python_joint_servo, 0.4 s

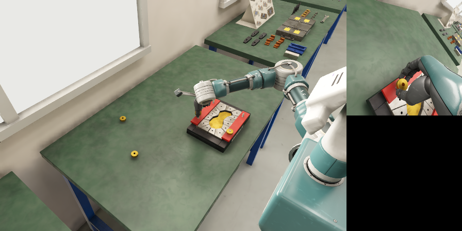R joints 88 58 -97 109 51 -96 111, 538 -295 935, -1 -1 -100, 51 -86 0, 21, tips 15 27 124, 23 62 125, 5 64 125, -10 43 56, -22 42 51. Torso joints 688. Base. Camera 131 436 1696, 43 -58 -69, -79 -62 2
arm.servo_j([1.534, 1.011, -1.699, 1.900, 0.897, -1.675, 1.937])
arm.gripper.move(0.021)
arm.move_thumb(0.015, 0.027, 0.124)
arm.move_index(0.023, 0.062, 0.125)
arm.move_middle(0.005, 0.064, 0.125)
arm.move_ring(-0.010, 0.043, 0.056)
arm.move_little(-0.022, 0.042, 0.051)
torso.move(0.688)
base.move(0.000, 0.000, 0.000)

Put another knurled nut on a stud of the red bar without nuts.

arm.servo_j([1.530, 1.017, -1.698, 1.895, 0.895, -1.667, 1.929])
arm.gripper.move(0.007)
arm.move_thumb(0.017, 0.053, 0.116)
arm.move_index(0.021, 0.049, 0.121)
arm.move_middle(0.005, 0.052, 0.120)
arm.move_ring(-0.010, 0.044, 0.055)
arm.move_little(-0.021, 0.042, 0.051)
